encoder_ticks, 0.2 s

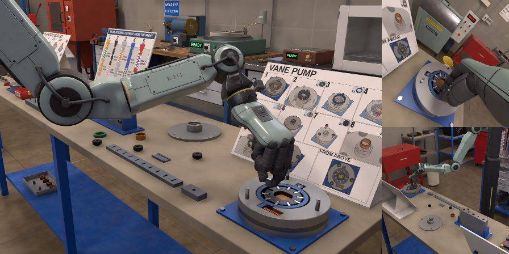R joints -26 26 78 -35 -90 65, 679 172 78, 0 0 -100, 73 -69 0, 1, tips 19 42 148, 21 71 150, 8 54 76, -13 51 67. Torso joints 693. Base. Camera 622 -575 430, -14 94 -31, 99 15 0
1750,2344,2940,1654,1027,2790,1,19,42,148,21,71,150,8,54,76,-13,51,67,693,0,0,2048

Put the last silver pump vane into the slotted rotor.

1751,2346,2923,1653,1043,2800,0,20,49,146,22,65,148,8,54,76,-13,51,68,693,0,0,2048
